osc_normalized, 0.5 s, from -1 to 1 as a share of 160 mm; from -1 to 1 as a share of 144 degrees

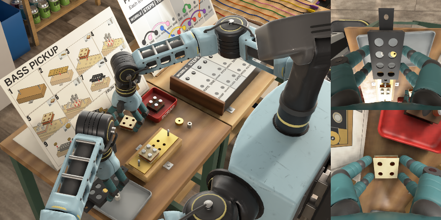R 534 -60 17, 0 0 -100, -96 -28 0, 47, tips 18 -32 130, 19 32 131, -19 32 131, -19 -32 131. L 393 192 100, 0 0 -100, 100 1 0, 48, tips 19 32 130, 19 -32 131, -19 -32 131, -19 32 131. Base. Camera -73 584 1016, 40 -55 -73, -80 -60 1

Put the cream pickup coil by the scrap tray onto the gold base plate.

[0.000, 0.000, 0.000, 0.000, 0.000, 0.000, 0.55, 0.000, 0.048, -0.007, 0.000, -0.073, -0.016, 0.000, -0.069, -0.017, 0.000, 0.074, -0.017, 0.000, 0.000, 0.000, 0.000, 0.000, 0.000, 0.40, 0.000, 0.000, 0.000, 0.000, 0.004, -0.008, 0.000, 0.000, 0.000, 0.000, 0.000, 0.000, 0.000, 0.000, 0.000]
